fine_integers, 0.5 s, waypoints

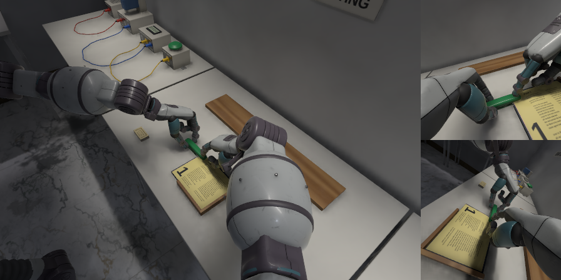R 671 -97 813, -2 -6 -100, 9 99 -6, 0, tips 44 96 117, 42 149 143, 8 50 80. L 657 73 806, 4 -34 -94, -100 -4 -3, 6, tips 22 -39 153, 24 -76 155, 9 -55 78. Base. Camera 367 -424 1453, 40 53 -75, 79 -61 0
67136,-9723,81316,-1444,-31239,906,0,4387,9580,11698,4195,14917,14300,775,4981,7996,65674,7336,80610,20767,-20157,4039,632,2179,-3899,15349,2355,-7602,15518,891,-5540,7830,0,0,0

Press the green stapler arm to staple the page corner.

66850,-9613,80053,-1390,-31113,3140,0,4382,9570,11711,3788,12417,15352,761,4937,8071,65963,7321,80844,20730,-20150,4058,0,2435,-5202,15012,2556,-6209,15104,890,-5542,7819,12,9,2
